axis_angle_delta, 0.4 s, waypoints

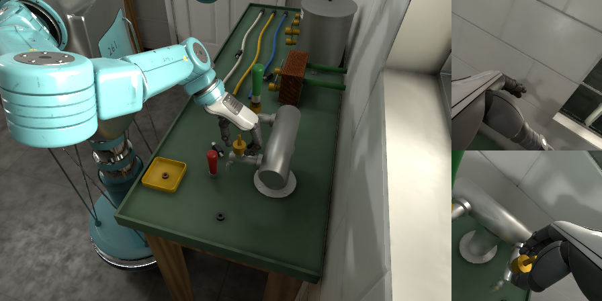R 457 -263 197, -1 0 -100, 93 -38 -1, 32, tips 14 23 124, 24 70 125, 6 70 126. L 486 -3 551, 36 -86 -35, -92 -38 -1, 96, tips 15 12 123, 21 -106 124, 4 -106 125. Base. Camera 453 -746 704, -4 68 -74, 100 4 -2

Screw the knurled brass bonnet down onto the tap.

right position: 0.0 -0.1 0.0; rotation: 0.01 0.01 1.00 44.8; gripper: 3.3; thumb: 0.1 0.1 0.0; index: 0.0 0.1 0.0; middle: 0.1 0.1 0.0
left position: 0.0 0.0 0.0; rotation: 0.44 -0.29 0.85 0.1
